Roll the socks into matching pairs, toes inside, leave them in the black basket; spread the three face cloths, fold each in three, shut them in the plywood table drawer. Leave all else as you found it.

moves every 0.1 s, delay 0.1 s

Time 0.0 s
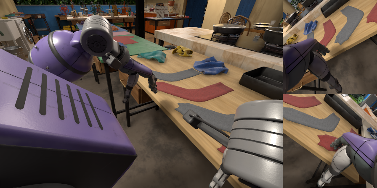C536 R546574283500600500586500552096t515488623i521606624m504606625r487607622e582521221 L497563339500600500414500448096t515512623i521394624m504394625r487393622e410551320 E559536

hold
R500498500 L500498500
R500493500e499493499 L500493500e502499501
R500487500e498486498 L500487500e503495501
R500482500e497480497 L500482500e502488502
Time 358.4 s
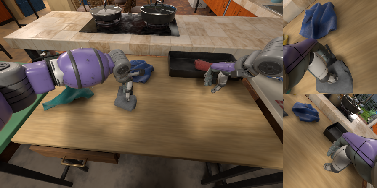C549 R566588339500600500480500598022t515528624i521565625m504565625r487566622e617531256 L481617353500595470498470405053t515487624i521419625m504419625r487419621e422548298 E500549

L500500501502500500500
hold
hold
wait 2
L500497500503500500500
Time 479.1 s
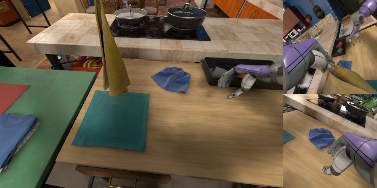C549 R575584330470595497490500599041t515519624i521575625m504575625r487575621e622528239 L472513345524597509408526469000t515459626i521446627m504449627r487453622e399509284 E500549

hold
hold
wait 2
B499497500
B498491500
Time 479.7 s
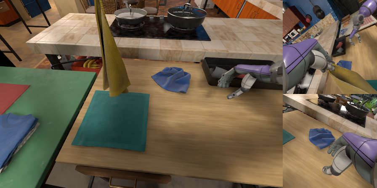C549 R575584330470595497490500599041t515519624i521575625m504575625r487575621e622528239 L472513345524597509408526469000t515459626i521446627m504449627r487453622e399509284 E500549

L501500499500501501500 B497486500
B496481500
B495477500
B495473500
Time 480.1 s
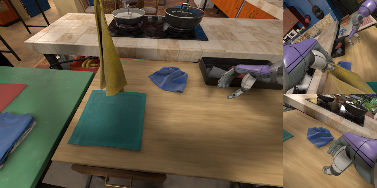C549 R575584330471596497490500599041t515519624i521575625m504575625r487575621e622528239 L472514345524597508408525470000t515459626i521446627m504449627r487453622e400509284 E500549

B494470500
B493467500
B493465500
B493464500
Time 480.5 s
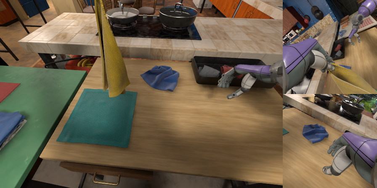C549 R575584330470595497490500599041t515519624i521575625m504575625r487575621e622528239 L472514345524597508408525470000t515459626i521446627m504449627r487453622e400509284 E500549

B493464500
B493464500
B493465500
B493467499
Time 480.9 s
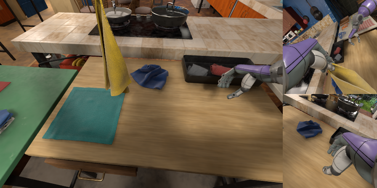C549 R575584330470595497490500599041t515519624i521575625m504575625r487575621e622528239 L472514345524597508408525470000t515459626i521446627m504449627r487453622e400509284 E500549

B493470499
B494474500
B495477500
B496481500
